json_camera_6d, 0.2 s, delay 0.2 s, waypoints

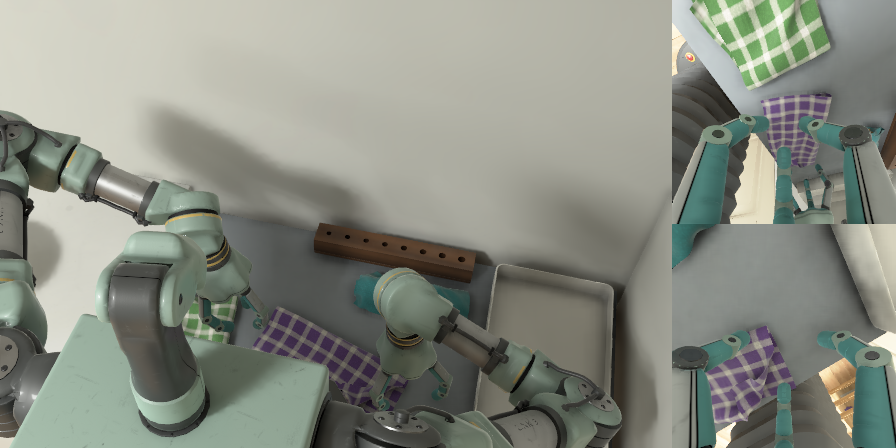R 116 264 1318, 7 66 75, 17 73 -66, 84, tips 0 -51 147, 44 25 146, -42 24 147. L -152 151 1320, 23 67 70, 6 -73 68, 39, tips 0 28 147, 24 -14 147, -24 -14 146. Camera 1205, 0 -65 -76
{"right": {"position": [0.116, 0.264, 1.318], "rotation": [0.983, -0.175, 0.064, 0.173, 0.730, -0.661], "gripper": 0.084, "thumb": [0.000, -0.051, 0.147], "index": [0.044, 0.025, 0.146], "middle": [-0.042, 0.024, 0.147]}, "left": {"position": [-0.152, 0.151, 1.320], "rotation": [-0.972, 0.113, 0.206, 0.059, -0.731, 0.680], "gripper": 0.039, "thumb": [0.000, 0.028, 0.147], "index": [0.024, -0.014, 0.147], "middle": [-0.024, -0.014, 0.146]}}

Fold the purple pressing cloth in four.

{"right": {"position": [0.108, 0.267, 1.312], "rotation": [0.983, -0.174, 0.065, 0.173, 0.733, -0.658], "gripper": 0.076, "thumb": [0.000, -0.046, 0.147], "index": [0.039, 0.023, 0.147], "middle": [-0.039, 0.022, 0.147]}, "left": {"position": [-0.152, 0.150, 1.320], "rotation": [-0.972, 0.113, 0.205, 0.058, -0.732, 0.679], "gripper": 0.039, "thumb": [0.000, 0.027, 0.146], "index": [0.024, -0.014, 0.147], "middle": [-0.024, -0.014, 0.146]}}
